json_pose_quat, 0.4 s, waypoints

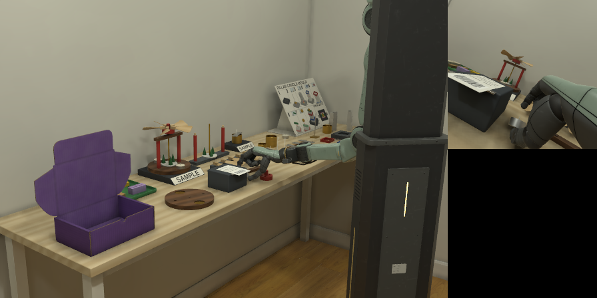R 482 381 37, 16 61 -77, 55 60 59, 31, tips 20 22 148, 19 92 150, 8 53 88, -13 48 79. Base. Camera -1646 726 735, 96 -11 -27, -12 -99 0
{"arm": {"position": [0.482, 0.381, 0.037], "rotation": [0.022, -0.298, -0.893, -0.336], "gripper": 0.031, "thumb": [0.020, 0.022, 0.148], "index": [0.019, 0.092, 0.150], "middle": [0.008, 0.053, 0.088], "ring": [-0.013, 0.048, 0.079]}, "base": [0.000, 0.000, 0.000]}

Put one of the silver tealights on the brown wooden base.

{"arm": {"position": [0.481, 0.380, 0.037], "gripper": 0.036, "thumb": [0.019, 0.018, 0.149], "index": [0.019, 0.091, 0.150], "middle": [0.008, 0.053, 0.090]}}
